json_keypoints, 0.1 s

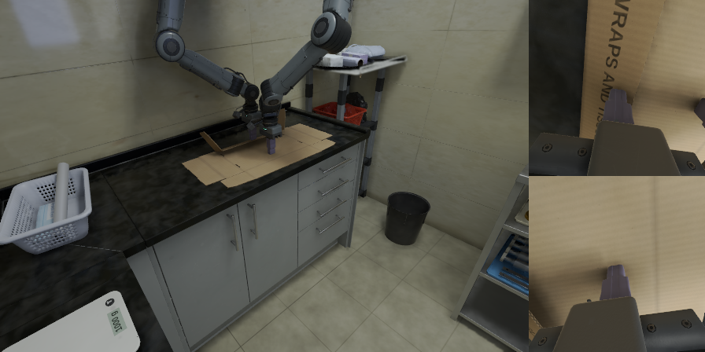R 42 14 815, 0 0 -100, -76 -65 0, 0. L 150 104 838, 1 0 -100, -76 -65 -1, 0. Base. Camera -1046 -55 1338, 86 8 -51, 6 -100 -6
{"right": {"points": [42.7, 14.3, 934.9, 50.0, 20.4, 814.8, 34.7, 7.5, 814.9]}, "left": {"points": [149.7, 103.3, 957.7, 142.8, 97.3, 837.6, 158.0, 110.3, 837.7]}, "base": [0.0, 0.0, 0.000]}

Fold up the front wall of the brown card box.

{"right": {"points": [41.8, 14.0, 927.9, 49.1, 20.5, 807.9, 33.8, 7.5, 808.0]}, "left": {"points": [146.4, 102.7, 949.7, 139.0, 96.2, 829.6, 154.2, 109.2, 829.7]}, "base": [0.1, -0.2, 0.000]}
